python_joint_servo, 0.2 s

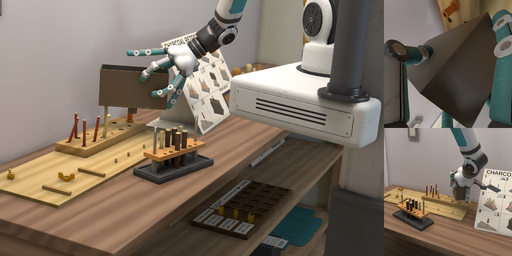R joints 28 47 99 78 50 136, 677 -120 169, 55 55 -63, -69 72 2, 73, tips 0 -47 146, 91 -29 144, 26 34 146, -27 34 146, -98 -32 141. Torso joints 745. Base. Camera -531 1188 580, 60 -75 -29, -77 -64 6
arm.servo_j([0.494, 0.826, 1.726, 1.353, 0.866, 2.372])
arm.gripper.move(0.073)
arm.move_thumb(0.000, -0.047, 0.146)
arm.move_index(0.091, -0.029, 0.144)
arm.move_middle(0.026, 0.034, 0.146)
arm.move_ring(-0.027, 0.034, 0.146)
arm.move_little(-0.098, -0.032, 0.141)
torso.move(0.745)
base.move(0.000, 0.000, 0.000)

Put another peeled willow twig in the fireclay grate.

arm.servo_j([0.493, 0.830, 1.727, 1.361, 0.863, 2.365])
arm.gripper.move(0.058)
arm.move_thumb(0.000, -0.010, 0.130)
arm.move_index(0.089, -0.029, 0.145)
arm.move_middle(0.023, 0.013, 0.140)
arm.move_ring(-0.020, 0.004, 0.134)
arm.move_little(-0.101, -0.033, 0.140)
